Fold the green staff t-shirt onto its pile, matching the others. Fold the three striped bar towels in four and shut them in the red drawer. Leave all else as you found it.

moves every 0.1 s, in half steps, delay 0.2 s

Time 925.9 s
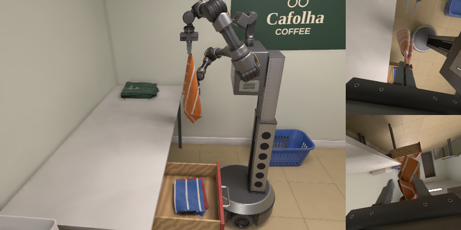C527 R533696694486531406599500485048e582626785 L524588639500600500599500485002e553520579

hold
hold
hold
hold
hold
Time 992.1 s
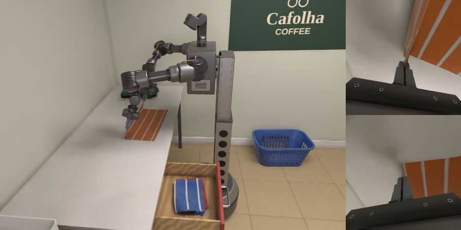C527 R433705725468594505593533485002e473604769 L414707611465592481594532486002e436608574

R557504491 L553504492e497482520
R557508491501500502500 L553506492498500501500e497494520
R559512493 L555510491e500510517
R557514491 L551512493e499514516
R556516489 L550514491501500502500e499504526
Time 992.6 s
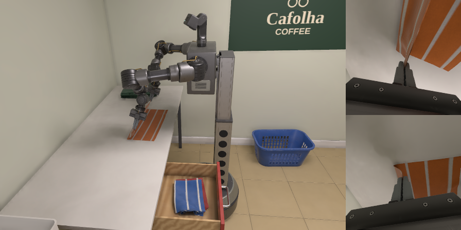C527 R449706722467594505593533485002e473605770 L429708609465592481593533486002e436607577

R553520489 L549518492e498502531
R553526492e503542498 L547522494e498510536
R551530493e510556503 L547528494
R549534492 L547530494
R546536492500500503500 L543532494
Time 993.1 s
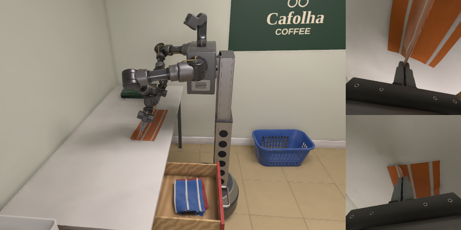C527 R461711720467594505593533486002e474614769 L440712607464591482593534486002e436610584

R544538493 L540534494
R538536495 L534532493
R531532495 L528528495
R524528495 L522524497498500501500
R516520498e512528499 L515518497
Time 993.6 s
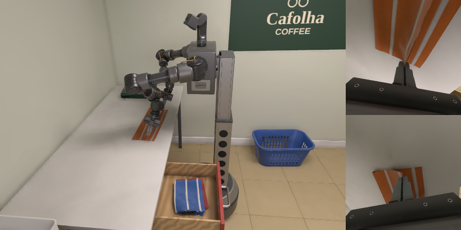C527 R471720718466594505593534485002e476625768 L450720605464592482593534486002e438620589

R507510500e511518505
R503504500 L503504500
hold
hold
L500498500501500502500
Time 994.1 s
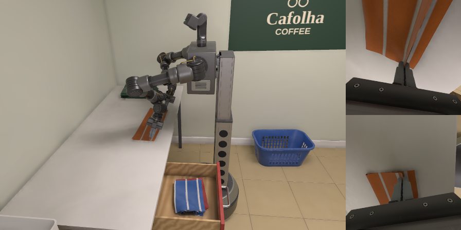C527 R474724718466594505593534485002e477629768 L453723605464591481593534486002e438623591

hold
hold
hold
hold
R504498499 L499502498
R509498499500500500510 L499504498499500498510
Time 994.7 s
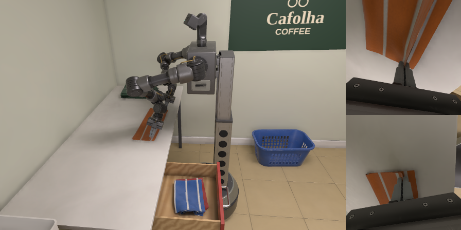C527 R474723718466594505593534485002e477629768 L453723605463591481593534486002e438623591

R507498500
L500500500500500500500
hold
R500500500500500500508 L500500500500500500508
R503500498502500499500 L504500499503502498500
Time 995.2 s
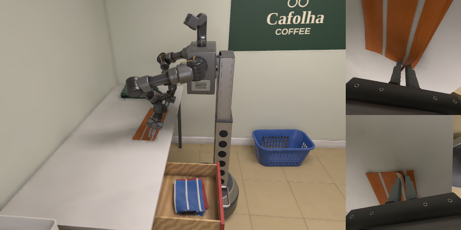C527 R475723718466594505593534485012e477629768 L452723605464591481593534486012e438623590

R506500498500500497500 L506500498508502494500
R510502497500500493500 L512502496511504492500
R515502497499500491500 L519504496512504489500
R520504498497500490500 L529504496512504489500
R525504497497500490500 L532502497512504489500e508512433
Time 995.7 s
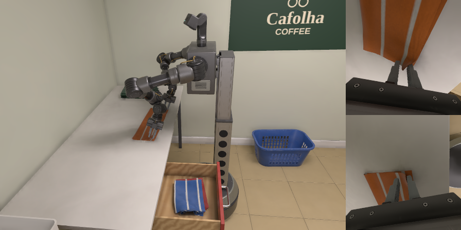C527 R478724717471595505594530486020e476629767 L455724604469594489595529486020e438622581

R528504497499500488500 L535502494512504486500e515518418
R527496496498500487500 L533498494512504482500e519512413
R521480495498500484500 L527482493512504479500e521498409
R515462497498500480500 L518462497512502479500e521486409
R506446498497500478500 L507444500508502477500e510456434
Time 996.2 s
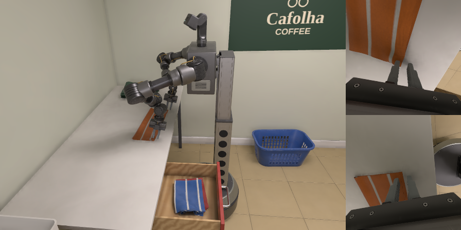C527 R483723717480598503597520485020e476628767 L463723603481598498597519485020e441625562

R498438501497500478500 L497436502501500477500e496440466
R496456501497500485500 L495454503498500484500e494454492
L497480502e497480495
R500498500
hold
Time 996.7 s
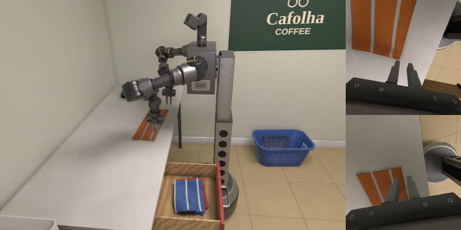C527 R484712716494600501599506485020e474616769 L463712603495600501599505485020e442615554

hold
hold
hold
R500502503
R498502501
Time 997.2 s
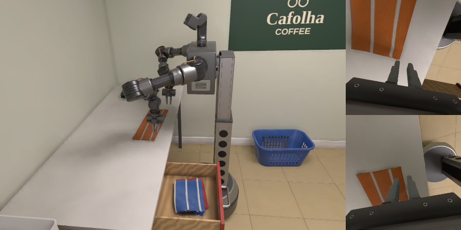C527 R484712716494600501599506485020e474616769 L463712603495600501599505485020e442615554

R498502501
hold
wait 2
R497496500502496499500 L499494498
R494494499502488499503 L499486498
R490492500500480497500 L498478497
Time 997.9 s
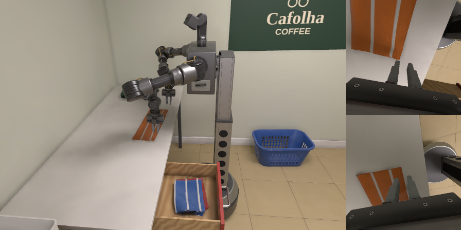C527 R483712717495600501599505486020e474616769 L463712603495600501599505485020e442615554

R487490502500474497504 L498472497
R485488503500470497500 L495468496
R485490503500468497500 L495464496
R482492503500468497500 L497464495500500497500
R482494503500466497503 L497464495
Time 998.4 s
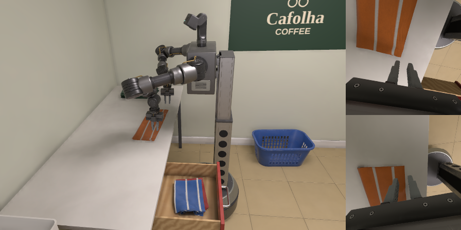C527 R480710717496600501600504505024e474613770 L462706602495600501599505485020e442609552

R484494502500466497500 L495464493
R484496502499466498500 L497464495
R484496502499468498500 L495464496
R482498503500466497504e496486498 L495464496499500498500
R482498503500466497500 L497464495
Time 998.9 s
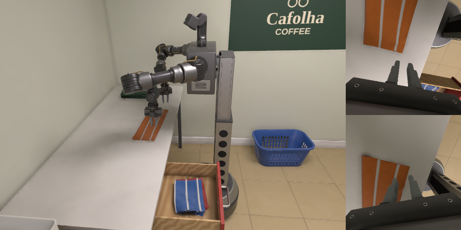C527 R476709717499600500594501534027e475611772 L461697601496600501599504485020e442601550

R482500503500466497503 L497464495
R484502502500468500500 L497464495e505464494
R484502502498468501500 L495462496e506460491
R482504503497466502500 L497464495500502497500e509460489
R482506503497466502505 L495464496e510468490
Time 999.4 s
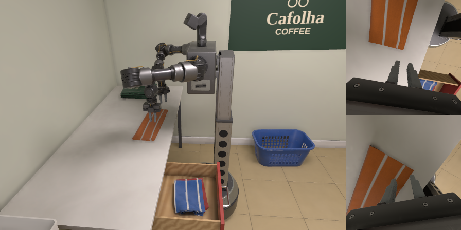C527 R472709718500600500580500559034e475609771 L460687600497600501599503485020e444592548

R485512503498466501500 L497466495499500498500
R484512502498468501500 L497464495
R482512503498468501500 L497464495499500498500e510456493
R482514503497466502505 L495464496e513446494
R482518503497466502500 L495462496e514450495
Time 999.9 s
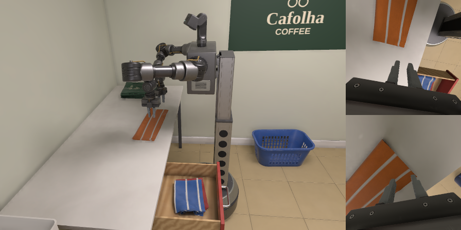C527 R467711719500600498560502580039e475610772 L459678599498600500599502485020e446584545

R483520504498468501500 L498464497e513462488
R484520502498468501500 L497464495500500497500e517468486
R484520502498466501504 L495466493
R486520500498470501500 L494468495
R488518501498474501500 L498472497
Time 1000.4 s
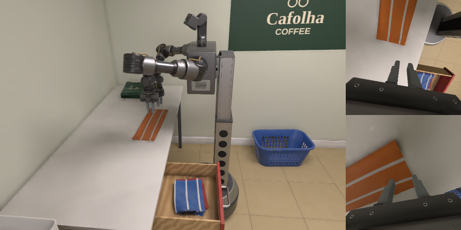C527 R463716719500600496534504594048e476613772 L458669598499600500599501484020e450574543

R490516503498480501500 L499478498
R492512503498486501500 L499484498
R496506501498492501500 L499492498
hold
L500500500
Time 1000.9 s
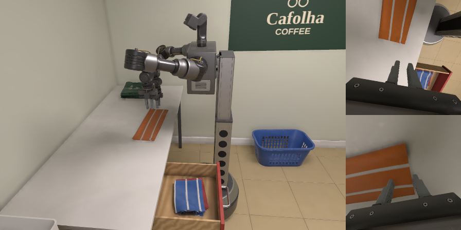C527 R460720720500600494516506599048e476614771 L457663597500600500599500484020e452570541

hold
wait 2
R502512503
R505524507501500502500
R505534507
R501532502
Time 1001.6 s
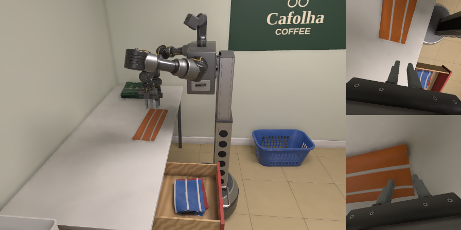C527 R460721720500600494516506599048e476616772 L457663597500600500599500484020e452570541

R500526500
R500518500
R500510500
R502508499500500500495
R500504497
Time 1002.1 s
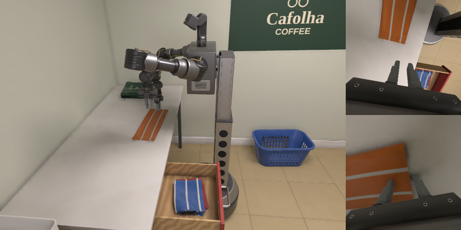C527 R461728721499600494515506599048e477620771 L457663597500600500599500484020e452570541

R499502496498500501491
R499502491
R499502491497500500494
R499502488497500500500
R497502490497502500494
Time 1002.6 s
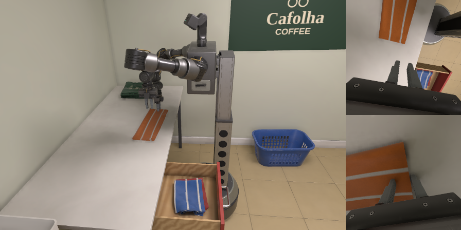C527 R461728720499600494515506599034e476621770 L457663597500600500599500484020e452570541

R497502490e497500495
R499502491496500501495e498498497
R499504491
R500504493498500501495
R499504491498500501500
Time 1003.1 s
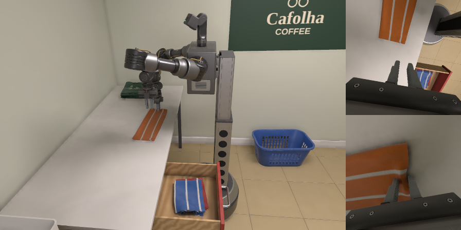C527 R460728718499600493516507598024e476620770 L457663597500600500599500484020e452570541

R499504491497500500494
R500504490
R500504493497500500496
R500504493
R499504496498500501497
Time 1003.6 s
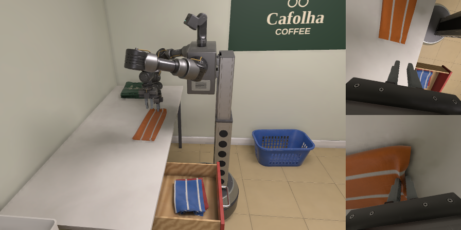C527 R460728716499600492516509598010e475621769 L457663597500600500599500484020e452570541

R501504494
R501504494
R501504494499500498500
R499504496
hold
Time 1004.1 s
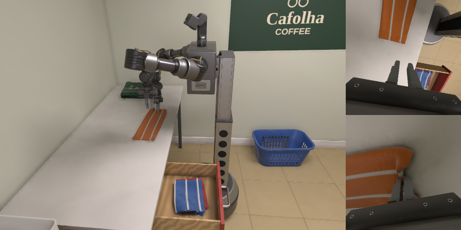C527 R460728715498600491516510598005e475621769 L457663597500600500599500484020e452570541

hold
hold
R500498497
R500490493
R497480490503500500500
R498472487
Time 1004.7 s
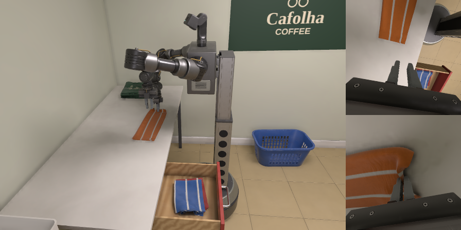C527 R460727714499600490516510598005e475621768 L457663597500600500599500484020e452570541

R498466484504500499500
R497464485504500499500
R496466488504500499500
R499472488504500499500
R499478491
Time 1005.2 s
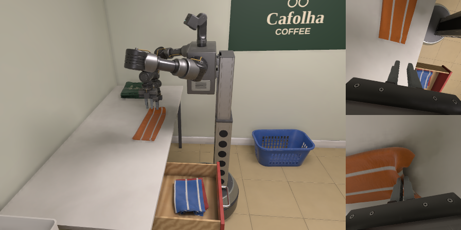C527 R459719711499600493516507599005e471616765 L457663597500600500599500484020e452570541

R500484493
R499490496
hold
hold
hold
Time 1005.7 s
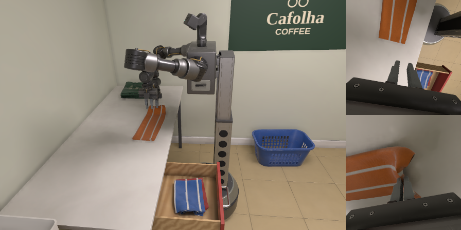C527 R459716709499600495516505599005e470613763 L457663597500600500599500484020e452570541

hold
R501500502 B500500501
R502500503 L500500497 B500500503
L502500496 B500500505
R502500503502502499500 L503500493500498500500 B500500507
R503500505 L504500492 B500500508
R503500508500502500500 L504500492500498500500 B500500510
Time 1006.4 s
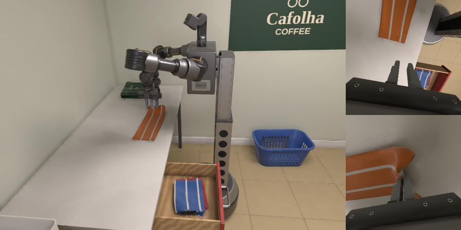C527 R458716709499600495515505599005e469613763 L458663595500600500599500486020e454570539

R505500511500502500500 L504500495 B499500511
R508500514500504500500 L503500498500498500500 B499500512
R512500516500506500500 L503498498 B500500513
R512500516 L504498495 B500500515
R510500517500504500500 L504500495 B499500517
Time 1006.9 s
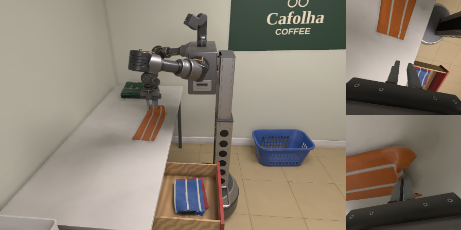C527 R458716707499600495514505599005e466613762 L461663589500600500600500492020e459570534

R510500520500506500500 L504502495500498500500 B499500518
R513498522500508500500 L504500495 B500500518
R516500526500508500500 B500500519
R515500528500508500500e515496524 L500500497 B499500521
R515500528500508500500e515494524 L502500496500498500500e506482505 B499500522
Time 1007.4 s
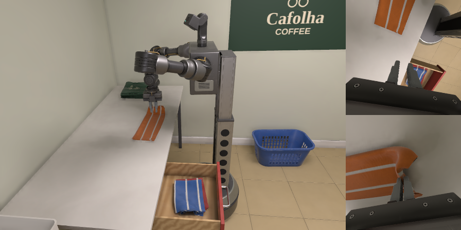C527 R457716706499600495513505599005e462613761 L466663583500600500600500499020e468570527

R517498527500508500500 Le507466510 B499500523
R519500530500508500500 L503498498e506466513 B500500523
R520502535500510500500 L502500499e505474511 B499500524
R518500536500510500500 L502500499e504478509 B499500524
R519500533500510500500 Le503480508 B499500525
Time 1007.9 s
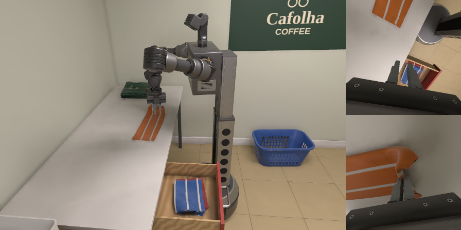C527 R457716706499600495512505599005e457613760 L472664575500600500600500508020e480565521

R522500534500510500500 L503498498e503482508 B500500525
R520500535500510500500 Le503482508 B499500525
R519498538500510500500 L502500499500498500500 B499500526
R521500537500510500500 Le501488509 B499500526
R521500537500510500500 B500500526
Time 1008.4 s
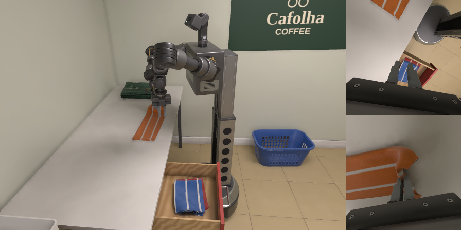C527 R457716705499600495512505599005e453612760 L480663567499600500598501517020e493560517

R521500537500510500500 B499500526
R519500538500510500500 B499500525
R522500538502510499500 B499500525
R522500538502512499500 Le499508496 B500500525
R521500537500512500500 B499500525
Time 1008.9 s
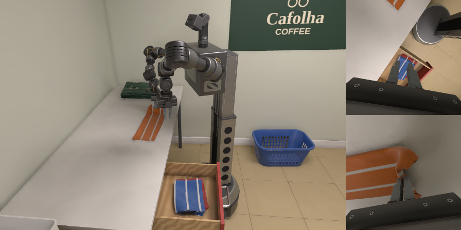C527 R457716705499600495512505599005e450612760 L489663559499600500596501528020e505559512

R520500535500510500500 L497500500e498512494 B499500524
R521500537500510500500 Le499520491 B499500523
R521500537500510500500 L500500503500502500500e498528487 B500500522
R520500535500510500500 L497500502e498530487 B500500521
R518500532500508500500 Le497528490 B499500520
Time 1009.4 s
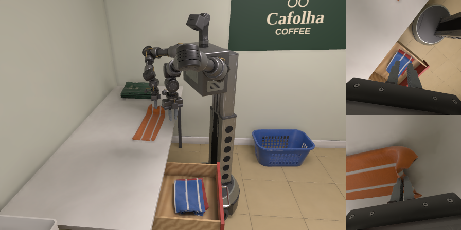C527 R457716706499600495513505599005e447612760 L496663554499600500594500535020e518563506

R516500530500508500500 L496500501 B499500519
R518500529500508500500 L500500503e497518495 B499500519
R518500529500508500500 L498500504500502500500e495514496 B500500517
R514500527500508500500 L497500502e497514495 B500500516
R513500525500508500500 L494500502e494506499 B500500514
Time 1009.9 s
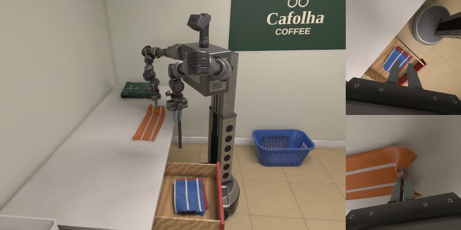C527 R458716707499600495513505599005e446612761 L503663551500600500591500541020e527569501

R513500522500508500500 Le496504501 B499500513
R513500522500506500500 L497500502500502500500 B499500512
R512500521500506500500 L498498504 B500500511
R511500519 L497498502 B500500509
R509500516500504500500 L494500502 B500500507
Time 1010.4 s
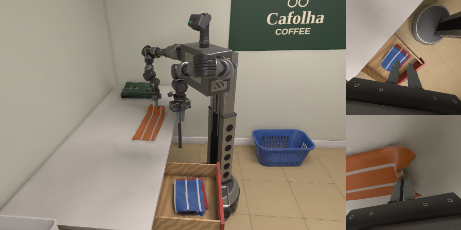C527 R458716708499600495514505599005e446612762 L506663549499600500590500543020e533569500

R508500514500504500500 L492502503500502500500 B500500506
R508500511500504500500 L495500503 B500500504
R507500510 L495500503500502500500
R506500508500502500500 L495498503 B500500501
L495500503500502500500
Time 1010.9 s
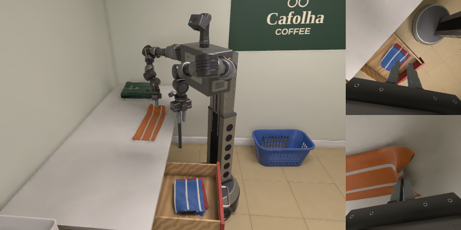C527 R459716709499600495515505599005e448611764 L506663549500600500590500544020e534569500

R502500503
L496500501
hold
hold
R500498500
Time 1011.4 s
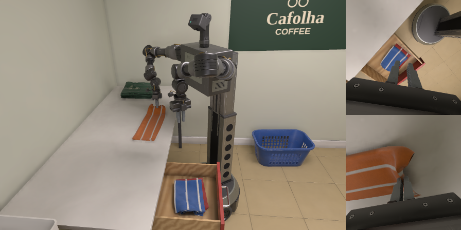C527 R459716710499600495516505599005e448611764 L506663549500600500590500543020e534569501

R499492491
R496484481502500499500
R492474469504500499500e468504466
R489468461504500499500
R489464454506500498500
R487464450507500500500
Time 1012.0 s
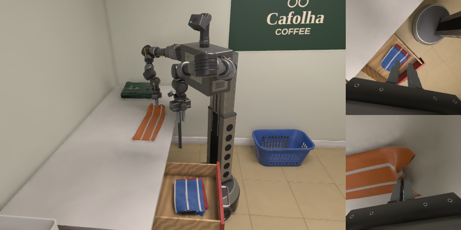C527 R458712706499600496516504599005e443611759 L505663549500600500590500543020e534569501

R487466448507498500500
R487468448507500500500
R489470447506500498500
R488472445506500498500e458468410
R488476442506500498500e461466407
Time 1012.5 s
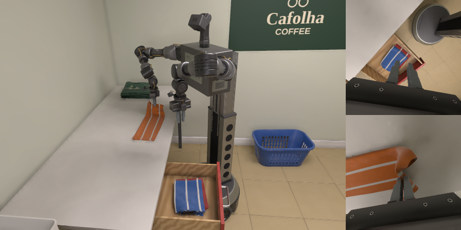C527 R455704693500600502516498599005e430607739 L505663549500600500590500543020e534569501

R488476442507500500500e465468407
R488478442507500500500e472474412
R487478440506498498500
R488480438506500498500
R489482439506500498500
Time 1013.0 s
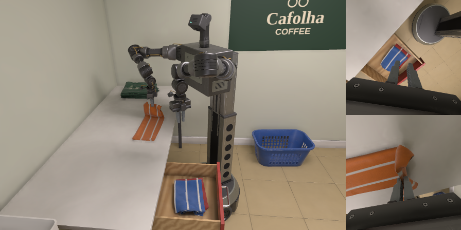C527 R452698679501600507516493598005e423600717 L505663549500600500590500543020e534569501

R489486439507500500500
R488490438507500500500
R488496438507500500500
R489500439506500498500e503484424
R488502438508500497500
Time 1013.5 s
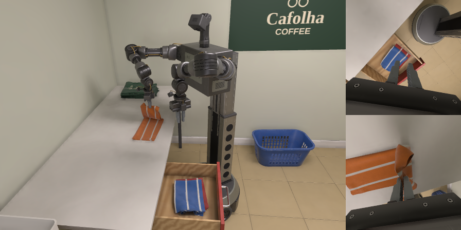C527 R449694663502599513515487598005e421596698 L505663549500600500590500543020e534569501

R488504438509500499500
R489510437507500500500
R490512438507500500500
R489514439507500500500e519492420
R487514440507500500500e524484417
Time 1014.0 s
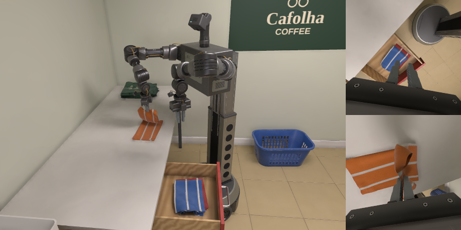C527 R446696646503598521515479597005e423596679 L505663549500600500590500543020e533569501

R488516442507500500500e526498423
R491520445509500499500
R490528448509500499500
R490534448509500499500
R490540451507500500500
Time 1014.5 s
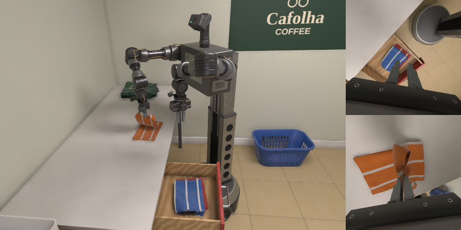C527 R443700633504596527515472595005e429597659 L506663549500600500590500543020e533569501

R492546454507500500500
R492548461507500500500
R493550466506498498500
R494550475504498499500
R496546481503500500500
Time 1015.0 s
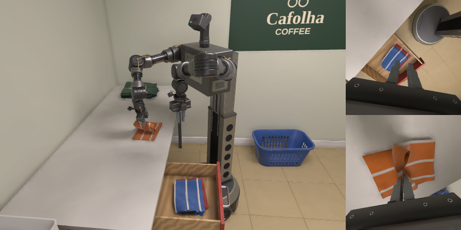C527 R441712621506594535514465593005e438608644 L506663549500600500590500543020e533569501

R498536487503500500500
R499526491503500500500
R499514496
hold
hold
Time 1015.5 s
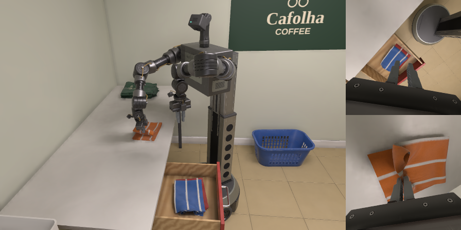C527 R440720617506593537514462592005e444616638 L505663549500600500590500543020e533569501

hold
hold
R504506495
R506510491500500500508
R506510491
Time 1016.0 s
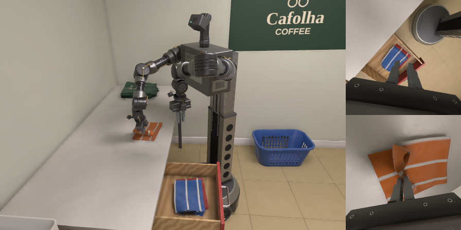C527 R440721617506593537514463592005e444617638 L505663549500600500590500543020e534569501

R501506494500500500519
R498502497
R498502497
R499500496
R500502493
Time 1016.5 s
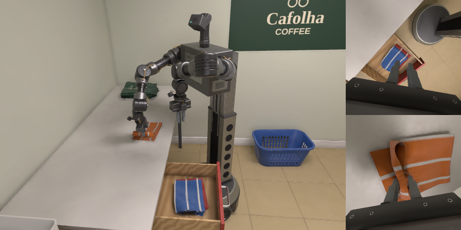C527 R441722615506593537514462592024e446618636 L505663549500600500590500543020e534569501

R498502487498500501500
R497504478496500501500
R495504469494500502500
R494504465494500502500
R495502462496500501500
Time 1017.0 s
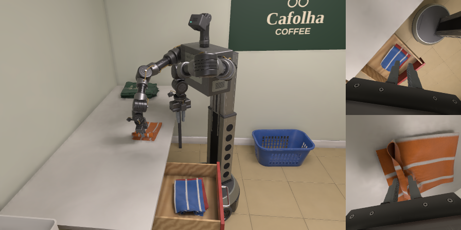C527 R440723611505594535514465592024e449620634 L505663549500600500590500543020e534569501

R494502460496500501500
R495502462494500502500
R494500465491500501500
R495498472491500501500
R494492475493500500500
